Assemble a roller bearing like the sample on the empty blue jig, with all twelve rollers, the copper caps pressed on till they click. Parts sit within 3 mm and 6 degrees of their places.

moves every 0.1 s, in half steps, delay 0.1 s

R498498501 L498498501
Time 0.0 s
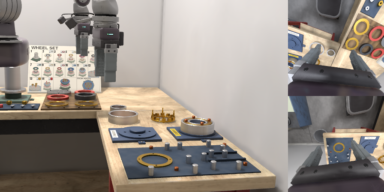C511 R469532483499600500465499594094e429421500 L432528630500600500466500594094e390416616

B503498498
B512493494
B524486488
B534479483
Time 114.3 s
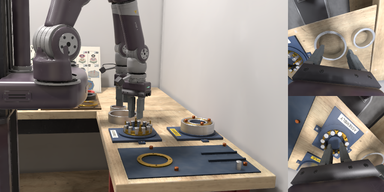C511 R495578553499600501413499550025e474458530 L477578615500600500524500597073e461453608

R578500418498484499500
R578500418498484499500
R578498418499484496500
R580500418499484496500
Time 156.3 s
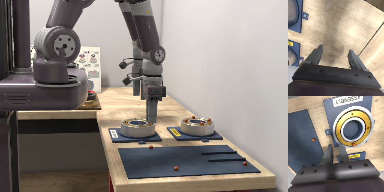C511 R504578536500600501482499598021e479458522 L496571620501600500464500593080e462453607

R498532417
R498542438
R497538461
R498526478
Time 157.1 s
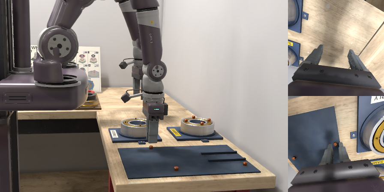C511 R504588522499600501482499598021e486463515 L496571620501600500464500593080e462453607

hold
hold
hold
R499500502
hold
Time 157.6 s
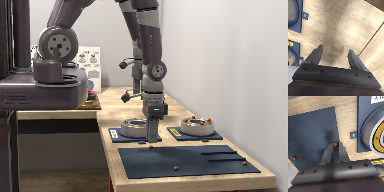C511 R504588522499600501482499598021e486463515 L496571620501600500464500593080e462453607

hold
R499498498
hold
R499500498
R499510496499500498500
R498522492
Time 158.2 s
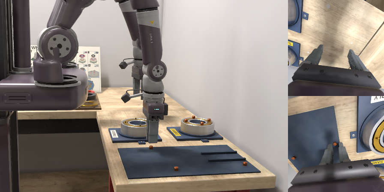C511 R504589522500600501482499598021e486464515 L496571620501600500464500593080e462453607

R498524494
R499520498500502500500
R498512499
hold
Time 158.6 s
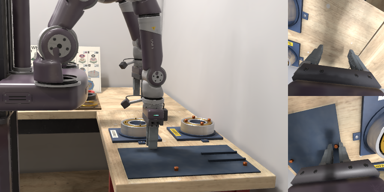C511 R504593521500600500482500598021e489468516 L496571620501600500464500593080e462453607

hold
R498498501499500498479
hold
hold
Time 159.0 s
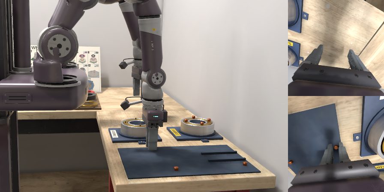C511 R504593521501600500482500598011e489468516 L496571620501600500464500593080e462453607

R499498498
hold
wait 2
R498484501
R499464502
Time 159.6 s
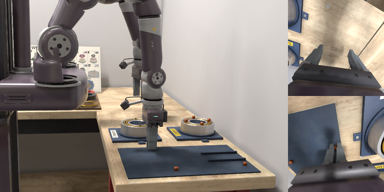C511 R504593521501600500482500598011e488467516 L496571620501600500464500593080e462453607

R494438514
R489422533
R480436560501500502500
R474458587
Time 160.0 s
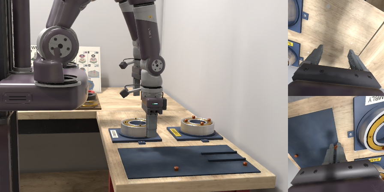C511 R503580526502600500482500598011e478456518 L496571620501600500464500593080e462453607

R472480602
R469494607
R469500605
R468500603
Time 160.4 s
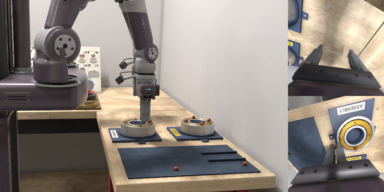C511 R497576550501600499482501598011e472456530 L496572620501600500464500593080e462453607

R470498596
R475498583
R482502558502500501500
R489504534
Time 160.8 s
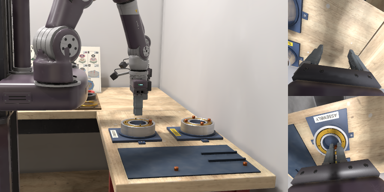C511 R492576566501600499482501598011e468459539 L496571620501600500464500593080e462453607

R494506514
R497506503
R499506498
R499504498
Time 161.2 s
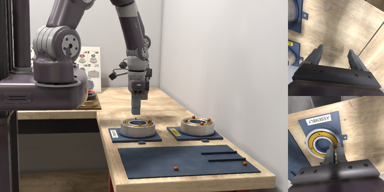C511 R491578569500600500482500598011e469461541 L496571620501600500464500593080e462453607

hold
hold
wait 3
R499500496
hold
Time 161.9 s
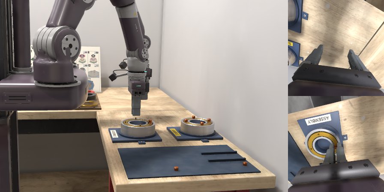C511 R491578569500600500482500598011e469461541 L496571620501600500464500593080e462453607

hold
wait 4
R499500498
R500504500
R500508500
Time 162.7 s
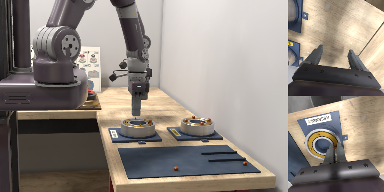C511 R491579569500600500482500598011e469461541 L496571620501600500464500593080e462453607

R499510498
R499508498
R499506498
R499504498
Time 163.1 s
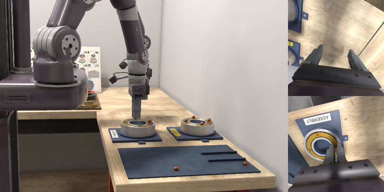C511 R492581569500600500482500598011e470463542 L496571620501600500464500593080e462453607

hold
hold
hold
R498498499500500500510
R498498499500500500508
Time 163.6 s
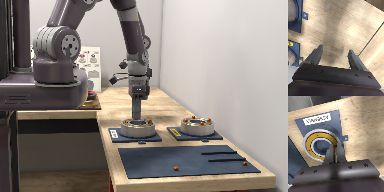C511 R491581569500600500482500598020e470463542 L496571620501600500464500593080e462453607

hold
hold
R499492498
R499482498
R499480496
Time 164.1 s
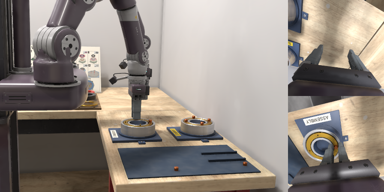C511 R492580569500600500482500598019e469462542 L496572620501600500464500593080e462453607

R497488497
hold
hold
R499500498500500500481
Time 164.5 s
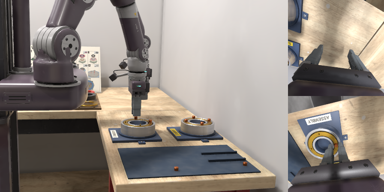C511 R491578569500600500482500598019e469461541 L496571620501600500464500593080e462453607

hold
hold
hold
hold
R498504499
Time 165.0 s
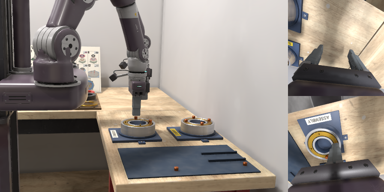C511 R492578569500600500482500598000e469461541 L496571620501600500464500593080e462453607

R498510499
hold
hold
R499506498
R499512498
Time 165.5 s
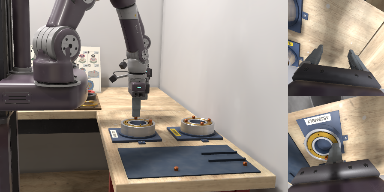C511 R491579569500600500482500598000e469462542 L496571620501600500464500593080e462453607

R499516498
R499520498
R499524498
R499524498
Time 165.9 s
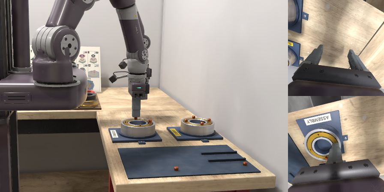C511 R491580569501600500482500598000e470462542 L496571620501600500464500593080e462453607

hold
hold
R499510498
R502496493501500502510
R511488466501500502506
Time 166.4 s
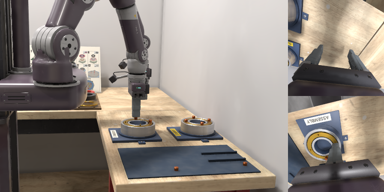C511 R492580568500600500482500598009e470462541 L496572620501600500464500593080e462454607

R520482434
R524486412
R529494400499500498507
R531500395
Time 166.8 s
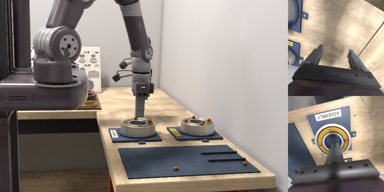C511 R496577554499600501482499598003e473458531 L496571620501600500464500593080e462453607

R532498397499500498503
R531498395
R531500395498500499503
R531500395
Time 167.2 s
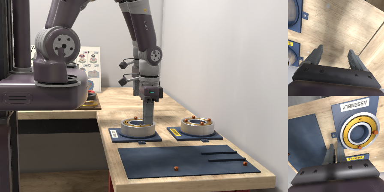C511 R504577530500600501482499598014e479456518 L496571620501600500464500593080e462453607

R531498395498500499503
R529498395
R529500395498500499503
R529500395
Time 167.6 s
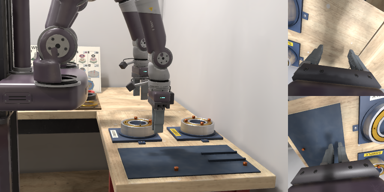C511 R510577511500600502482498598020e483456504 L496571620501600500464500593080e462453607

R530500397
R530506397
R528514404496500499503
R523530422
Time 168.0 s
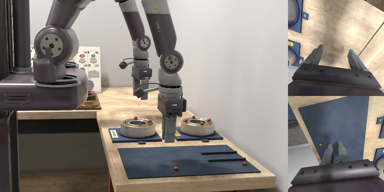C511 R517579488500600501482499598023e487459491 L496571620501600500464500593080e462453607

R516540441
R509536462
R504524480
R502512491
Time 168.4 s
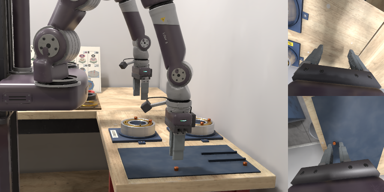C511 R520586480500600501482499598023e491466486 L496571620501600500464500593080e462453607

hold
hold
hold
hold
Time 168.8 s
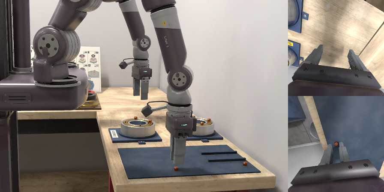C511 R520587479500600500482500598023e492466485 L496571620501600500464500593080e462453607

hold
hold
R499498502
hold
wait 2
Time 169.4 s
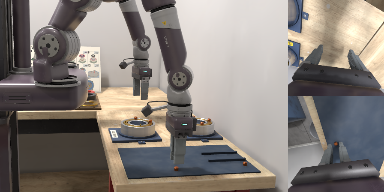C511 R520587479500600500482500598023e492466486 L496571620501600500464500593080e462453607

R498510501
R497522503
R499526502
R500522500
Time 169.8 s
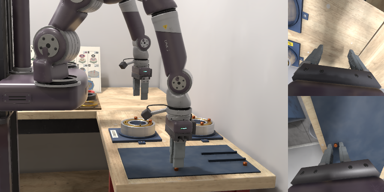C511 R520592480500600500482500598023e494469485 L496571620501600500464500593080e462453607

hold
hold
R496498501
R496500501500500500477
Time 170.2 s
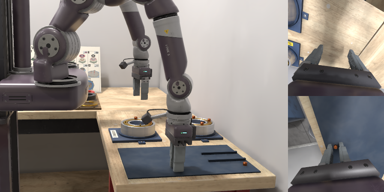C511 R520593480500600500482500598023e494471485 L496571620501600500464500593080e462453607

hold
R500498500
hold
hold
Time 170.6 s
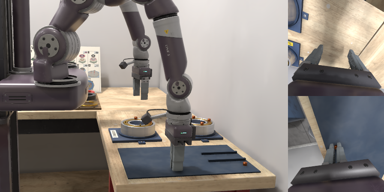C511 R520593480500600500482500598011e494471485 L496571620501600500464500593080e462453607

hold
R498482499
R496464501
R490438515
R483422532
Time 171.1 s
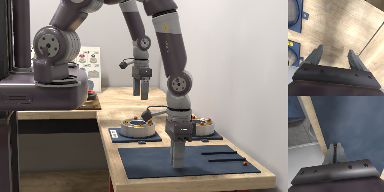C511 R519586481500600500482500598011e491465487 L496571620501600500464500593080e462453607

R472434559
R460460583
R452482598
R451494600502500501500
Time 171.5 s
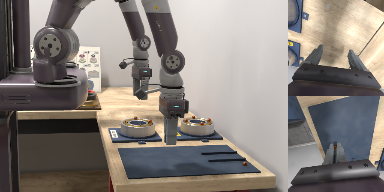C511 R513576493501600499482501598011e482456497 L496571620501600500464500593080e462453607

R451498600
R450500598
R449500601
R449500601
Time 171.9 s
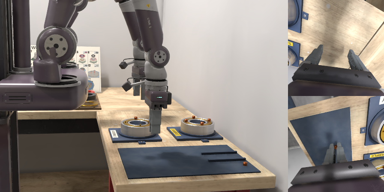C511 R502576517501600499482501598011e477454510 L496571620501600500464500593080e462453607

R447498601
R449498601
R449500601
R450500598
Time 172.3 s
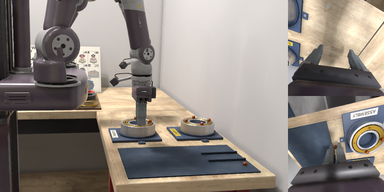C511 R491576538501600498482502598011e470454524 L496571620501600500464500593080e462453607

R453498589505500503500
R458500577
R470502555502500501500
R481504533
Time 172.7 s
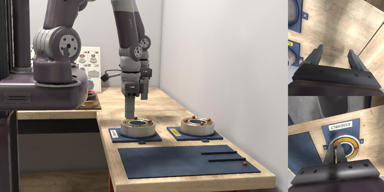C511 R483576553500600499482501598011e465455533 L496571620501600500464500593080e462453607

R490504515
R497506503
R499506498
hold
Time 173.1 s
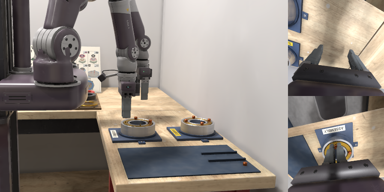C511 R482578555500600500482500598011e465456535 L496571620501600500464500593080e462453607

R498502499
hold
hold
hold
